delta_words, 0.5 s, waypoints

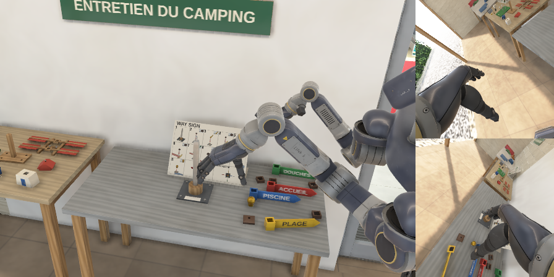R 276 727 1335, 0 100 0, -98 0 19, 96, tips 15 -12 123, 21 106 124, 4 106 125, -13 107 122, -28 104 102. L 62 624 906, 0 100 0, 98 0 -19, 96, tips 15 12 123, 21 -106 124, 4 -106 125, -13 -107 122, -28 -104 102. Base. Camera 1938, 1 48 88, 100 -3 0

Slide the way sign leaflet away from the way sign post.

R right 3 away 1 tipaway 0 L right 3 up 1 away 2 tipaway 0 B513507491
